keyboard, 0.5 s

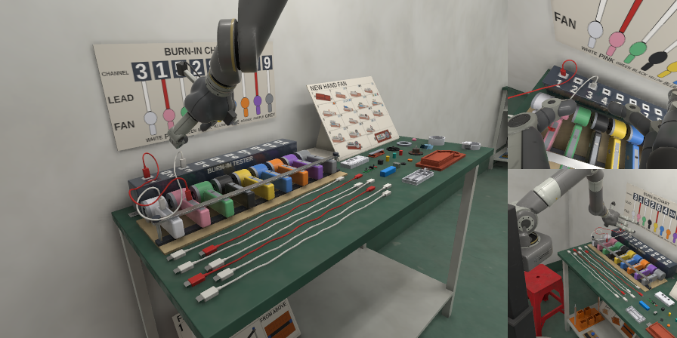R -161 145 714, -50 65 57, 60 -22 77, 51, tips 0 -38 160, 30 125 157, 0 36 163, -30 123 158. Base. Camera 341, -2 33 94, 100 7 0

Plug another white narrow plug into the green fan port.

> d42 r1 w4 i10 q16 j1
